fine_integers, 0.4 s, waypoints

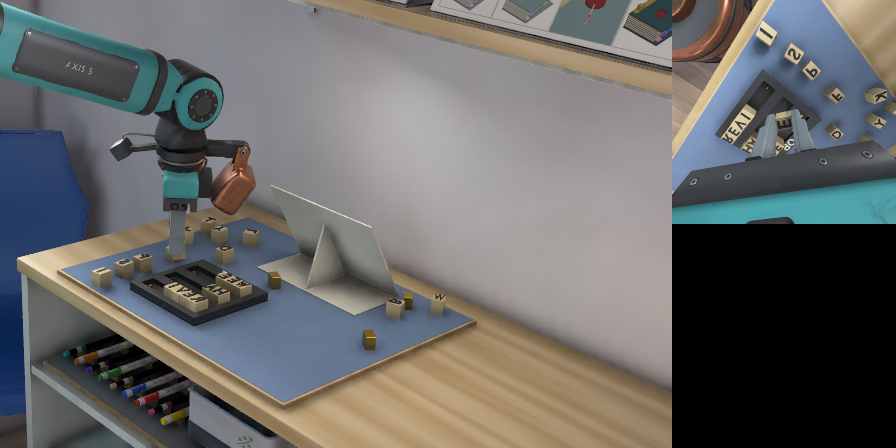R 584 -17 860, 2 8 -100, 62 78 7, 21. Camera -392 -1174 1490, 70 61 -36, 68 -73 7
58394,-1716,85952,-10285,-29589,-1243,2074

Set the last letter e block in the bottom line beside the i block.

55286,-3476,85936,-19659,-23425,-1502,0
